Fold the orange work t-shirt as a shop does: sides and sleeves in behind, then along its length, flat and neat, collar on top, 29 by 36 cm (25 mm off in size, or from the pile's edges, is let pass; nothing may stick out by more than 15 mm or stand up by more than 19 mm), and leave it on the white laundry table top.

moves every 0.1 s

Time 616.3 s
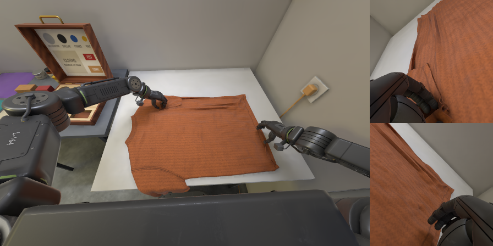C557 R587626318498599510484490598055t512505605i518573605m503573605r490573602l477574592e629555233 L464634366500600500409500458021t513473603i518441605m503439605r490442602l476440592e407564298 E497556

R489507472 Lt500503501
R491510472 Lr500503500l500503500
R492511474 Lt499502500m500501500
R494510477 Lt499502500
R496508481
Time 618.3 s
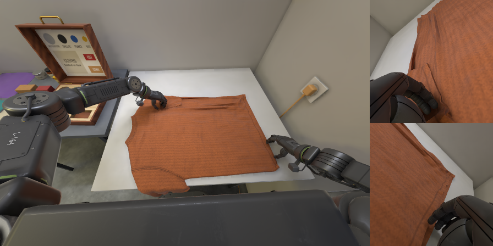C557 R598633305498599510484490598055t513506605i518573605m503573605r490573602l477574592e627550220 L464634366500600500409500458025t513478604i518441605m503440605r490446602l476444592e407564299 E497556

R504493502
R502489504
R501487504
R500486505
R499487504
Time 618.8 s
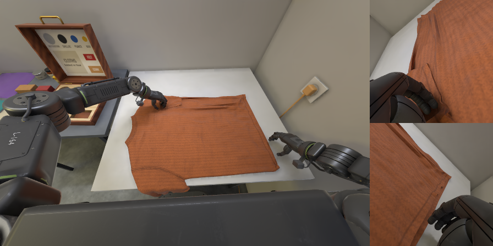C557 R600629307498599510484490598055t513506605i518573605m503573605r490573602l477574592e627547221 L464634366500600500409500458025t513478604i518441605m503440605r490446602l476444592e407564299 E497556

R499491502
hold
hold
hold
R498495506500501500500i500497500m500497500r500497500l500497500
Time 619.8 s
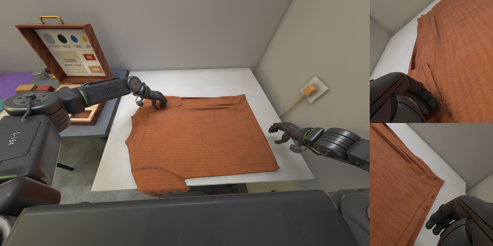C557 R597622317498600509489491599035t513515605i518563605m503563605r490564602l477565592e628547227 L464634366500600500409500458025t513478604i518441605m503440605r490446602l476444592e407564299 E497556

R493485532499505499500t500502500i500497500m500498500
R493485534499505499500t500501500i500499500
R492486537499506500500t500503500i500498500m500499500
R492487539499506500500t500501500i500501500
R491489540499506500500
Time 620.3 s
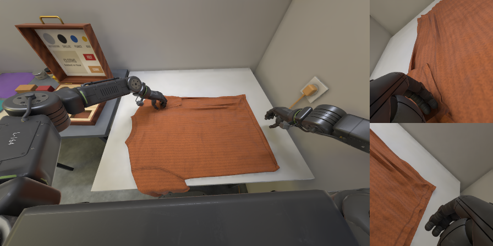C557 R594616332499600506497493600031t513518604i518561605m503561605r490563602l477564592e629551241 L464634366500600500409500458025t513478604i518441605m503440605r490446602l476444592e407564298 E497556

R491491541499506499500
R492494542499506499500m500501500
R492496544499506500500
R492498545499506500500
R492500546499505500500
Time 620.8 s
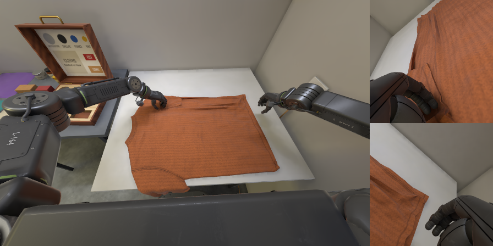C557 R591615351500600504506496600032t513517604i518562605m503562605r490563602l477564592e627555260 L464634366500600500409500458025t513478604i518441605m503440605r490446602l476444592e407564298 E497556

R493502546499505500500e484507548
R494503546499504500500e482505546
R495504544499504499500e480505544
R496504543499504499500e479504541
R496505540499504499500
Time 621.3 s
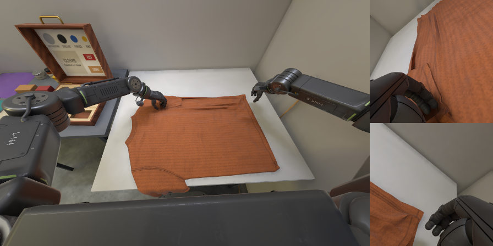C557 R589617371500600501512499599032t513517604i518562605m503562605r490563602l477564592e620557278 L464634366500600500409500458025t513478604i518441605m503440605r490446602l476444592e407564298 E497556

R496506537499504500500
R497508532500504500500
R498512529
R499515525501502499500
R499518522501502499500
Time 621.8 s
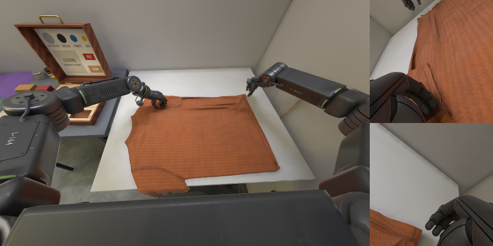C557 R587621384500600500517500599032t513517604i518562605m503562605r490563602l477564592e610560291 L464633366500600500409500458025t513478604i518441605m503440605r490446602l476444592e407564298 E497556

R499518518
R499517515500502500500
R500511509
hold
hold
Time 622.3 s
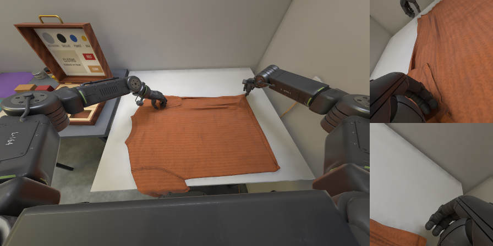C557 R587627389499600500519500598032t513517604i518562605m503562605r490563602l477564592e605563296 L464633366500600500409500458025t513478604i518441605m503440605r490446602l476444592e407564298 E497556

R499499499
hold
R499499499
R500500499
R500502498
R499504498500499499500
R499506497501498499500
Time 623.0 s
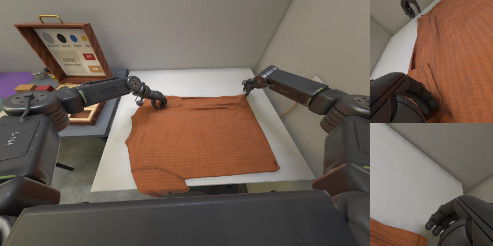C557 R587627389500600500518500598032t513517604i518562605m503562605r490563602l477564592e605563296 L464633366500600500409500458025t513478604i518441605m503440605r490446602l476444592e407564298 E497556

R499508497
R500509497500498500500
R499509497500498500500
R499508497500498500500
R500507497500498500500
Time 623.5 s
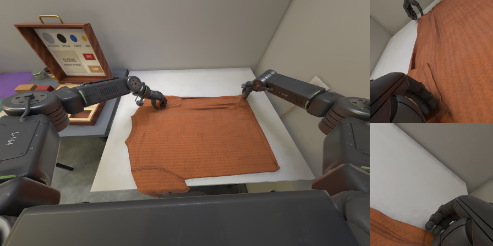C557 R587631389500600500515500599032t513517604i518562605m503562605r490563602l477564592e605565296 L464633366500600500409500458025t513478604i518441605m503440605r490446602l476444592e407564298 E497556

R500506497
R500505498500499500500
hold
R499500499
hold
hold
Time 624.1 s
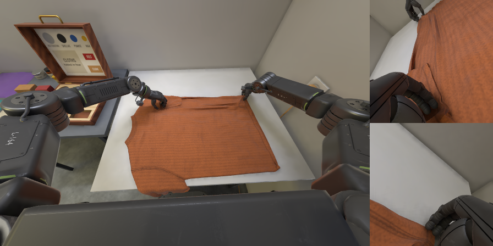C557 R587633388500600500514500599032t513517604i518562605m503562605r490563602l477564592e604566296 L464633366500600500409500458025t513478604i518441605m503440605r490446602l476444592e407564298 E497556

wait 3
R500500499 L500501499
hold
hold
L499500499i500500501
hold
hold
Lr500501500l501501500
Lm500501500
hold
R499499499
hold
Rt500505500i500495500m500495500r500495500l500495500 Lt500496499i500502499m500502500
Lt501491498i500505499m500503500
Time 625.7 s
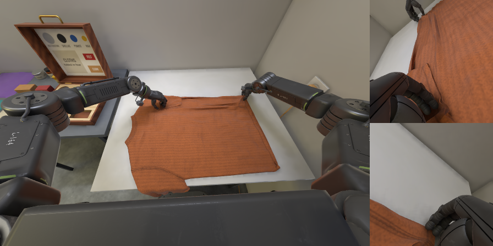C557 R587634388500600500514500599030t513518605i518561605m503561605r490562602l477563592e604566296 L464633366500600500409500458024t513478604i518442605m503441605r490447602l477445592e407564298 E497556

R499500499i500495500m500495500r500494500l500495500 Lt501485496i500508498m500505499
Rt500504500i500495500m500495500r500494500l500495500 Lt501486496i500507498r500501500l500501500
Rt500504500i500495500m500495500r500494500l500495500 Li500506499m500504499r500502500l500502500
Rt500504500i500495500m500495500r500494500l500495500 Li500504499m500503499r500502500
Rt500504500i500495500m500495500r500494500l500495500 L500501498t500496499m500503500r500502500l500502500
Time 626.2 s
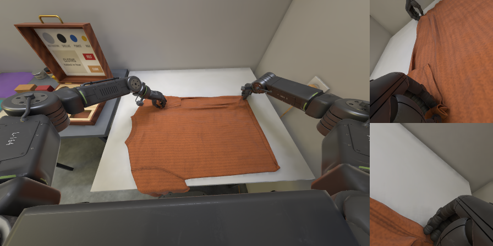C557 R587634388500600500514500599016t513524605i518553605m503553605r490552602l477555592e604566296 L464634366500600500409500458004t514464601i518449604m503446604r490448602l477447592e407564298 E497556

Rt500505500i500495500m500495500r500494500l500495500 Li499504499m500503500r500502500l500502500
Rt500505500i500494500m500495500r500494500l500495500 Lt500495499
R500500499t500506500i500494500m500495500r500494500l500494500 L499500499i500505499m500503499r500502500l500502500
Rt500506500i500494500m500495500r500494500l500494500 Lt501494498
Rt500507500i500493499m500494500r500494499l501494500 Li500506499m500504500r500502500
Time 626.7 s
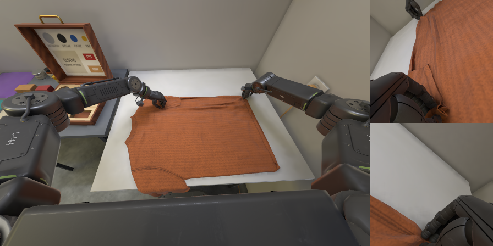C557 R587634388500600500514500599005t513529605i518546606m503547606r490544603l476547592e604566296 L464634366500600500409500458003t513464602i517450604m503448604r490450602l477449592e407564298 E497556

R499500499t500508499i500493498m500494499r500495499l501494500 Ll500501500
Rt500507499i500493498m500493499 Lt501493497l500501500
Rt500510497i499495498m501497498l500497500 Lt501492497i500507498m500504499r500502500l500502500
Rt501516495i498492497m501496498
Rt502523492i498489496m501494497 Lr500502500
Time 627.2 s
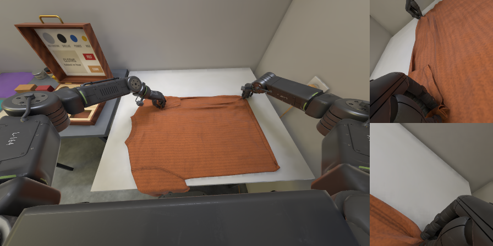C557 R587634388500600500514500599001t512530606i518544606m503544606r490538602l477540592e604566296 L464634366500600500409500458002t513464602i518451605m503450605r490453602l477452592e407564298 E497556

R500500499t502524491i498487495m501493497 Lt501491497l500501500
Li499507498
hold
Lm500504499r500501500l500501500
Li500508497r500502500
R499499499 Lt501490496
R499500499
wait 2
